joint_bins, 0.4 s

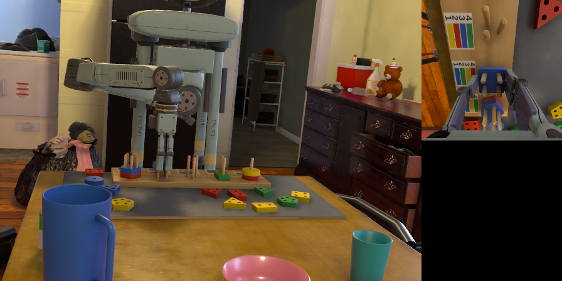R joints 83 99 -76 132 -74 94 -42, 558 -90 73, 0 0 -100, 100 4 0, 50. Torso joints 560. Base. Camera 2036 -239 451, -96 19 -20, 17 98 8

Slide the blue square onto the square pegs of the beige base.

128 123 116 131 117 122 129 89 128 128 128 128
